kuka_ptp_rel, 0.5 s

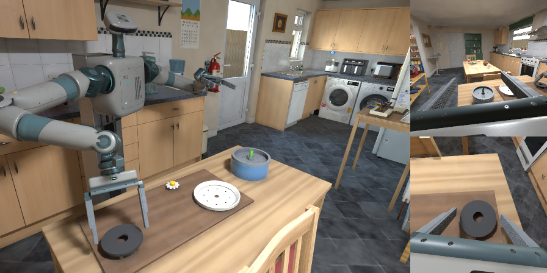R joints 57 85 -68 108 -126 67 72, 555 -655 57, 40 -33 -86, -65 -76 -1, 128. L joints 44 62 -33 141 38 -41 -128, 587 172 349, 78 -62 -7, -61 -78 13, 128. Torso joints 703. Base. Camera 940 -1083 583, -31 87 -38, 93 36 6

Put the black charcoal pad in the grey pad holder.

R: PTP_REL {A1 -0.65, A2 -0.27, A3 -0.23, A4 -0.34, A5 -0.56, A6 -0.70, A7 0.43}
